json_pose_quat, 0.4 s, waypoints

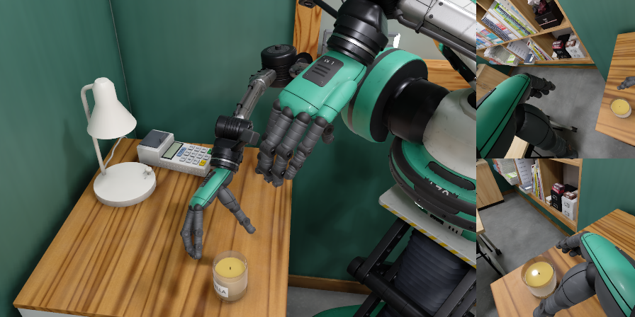R 459 -216 103, 7 64 -76, 99 -13 -1, 96, tips 15 -12 123, 21 106 124, 4 106 125, -13 107 122, -28 104 102. L 423 -83 377, 0 0 -100, -100 0 0, 96, tips 15 12 123, 21 -106 124, 4 -106 125, -13 -107 122, -28 -104 102. Camera 755 223 707, -48 -63 -61, -79 61 -1
{"right": {"position": [0.459, -0.216, 0.103], "rotation": [0.231, -0.706, -0.619, -0.254], "gripper": 0.096, "thumb": [0.015, -0.012, 0.123], "index": [0.021, 0.106, 0.124], "middle": [0.004, 0.106, 0.125], "ring": [-0.013, 0.107, 0.122], "little": [-0.028, 0.104, 0.102]}, "left": {"position": [0.423, -0.083, 0.377], "rotation": [0.001, -0.707, 0.707, 0.000], "gripper": 0.096, "thumb": [0.015, 0.012, 0.123], "index": [0.021, -0.106, 0.124], "middle": [0.004, -0.106, 0.125], "ring": [-0.013, -0.107, 0.122], "little": [-0.028, -0.104, 0.102]}}

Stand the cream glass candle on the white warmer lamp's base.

{"right": {"position": [0.456, -0.228, 0.089], "rotation": [0.259, -0.722, -0.535, -0.355]}, "left": {"position": [0.423, -0.082, 0.377]}}
